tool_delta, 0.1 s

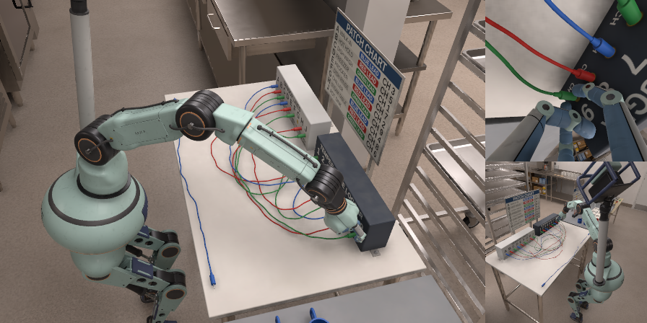R 310 981 749, 43 90 8, 88 -44 18, 29, tips 0 28 102, 17 9 146, -17 9 146. Base. Camera 1037, 0 68 73, 100 0 0

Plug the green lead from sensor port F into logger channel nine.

R499495499500500499499t500500500i500500500m501500500 B500500500
